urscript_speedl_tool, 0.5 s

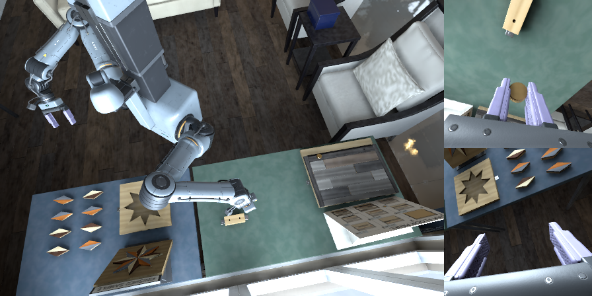R -833 990 593, 20 82 -54, -98 21 -5, 94. L 93 1123 215, 24 97 10, -39 0 92, 26. Base. Camera 1331, -3 91 41, 100 4 0

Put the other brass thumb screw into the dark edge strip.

speedl(in_tool([0.000, 0.000, 0.000, 0.00, 0.00, 0.00]), a=5) # right
rq_move(0) # right
speedl(in_tool([0.000, 0.000, 0.000, 0.00, 0.00, 0.00]), a=5) # left
rq_move(255) # left
set_base([-0.011, 0.044, 0.202])
